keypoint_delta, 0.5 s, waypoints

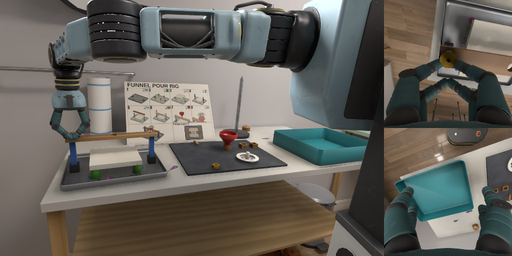R 573 49 847, 0 100 0, -100 0 -3, 112, tips 19 -66 131, 19 66 131, -19 66 131, -19 -66 131. L -342 207 614, 0 100 0, 85 0 52, 16, tips 18 16 129, 19 -16 130, -19 -5 126, -19 5 126. Base. Camera 338, 1 26 97, 100 -6 0

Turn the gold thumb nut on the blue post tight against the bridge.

R500500501500501499500500499 L498499504517500511485500489t500511501i500489500m500485503r500515503 B500500500
